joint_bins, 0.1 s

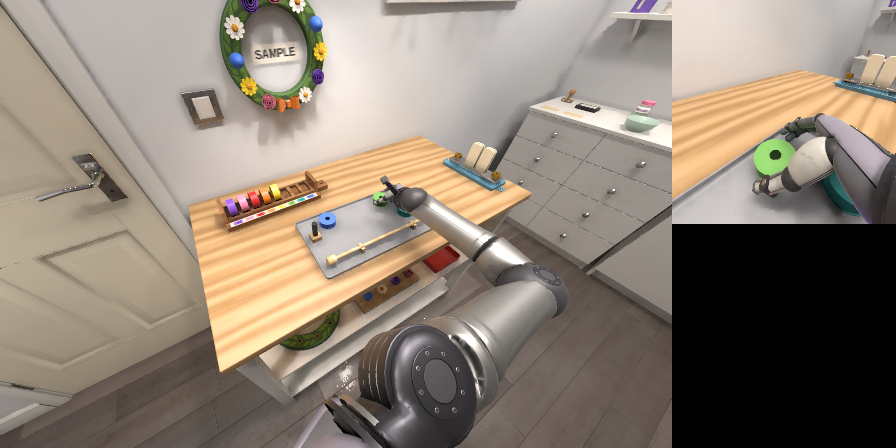R joints 110 119 68 98 -135 -39 104, 366 -637 31, 72 1 -70, 1 -100 0, 67, tips 12 0 105, 20 79 106, 6 78 105, -8 34 55. Torso joints 692. Base. Head -50 45. Camera 101 -65 517, 45 -54 -71, -77 -64 0

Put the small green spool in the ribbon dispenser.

128 128 127 128 127 128 129 210 128 128 128 128 128 128 128 128 128 128 128 128 128 128 128 128 128 128
